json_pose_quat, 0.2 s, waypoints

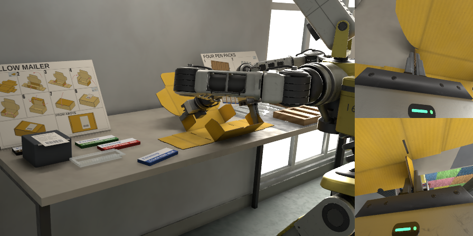R 411 -96 50, -40 0 -92, 1 -100 -1, 2. L 594 138 56, 77 2 -64, 3 -100 0, 2. Base. Camera -578 1168 474, 74 -63 -26, -64 -77 4
{"right": {"position": [0.411, -0.096, 0.050], "rotation": [0.001, -0.979, -0.008, 0.203], "gripper": 0.002}, "left": {"position": [0.594, 0.138, 0.056], "rotation": [0.005, -0.906, -0.012, -0.422], "gripper": 0.002}, "base": [0.000, 0.000, 0.000]}

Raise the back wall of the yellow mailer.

{"right": {"position": [0.417, -0.096, 0.050], "rotation": [-0.004, -0.960, -0.007, 0.280], "gripper": 0.000}, "left": {"position": [0.593, 0.137, 0.058], "rotation": [0.003, -0.897, -0.007, -0.441], "gripper": 0.000}}
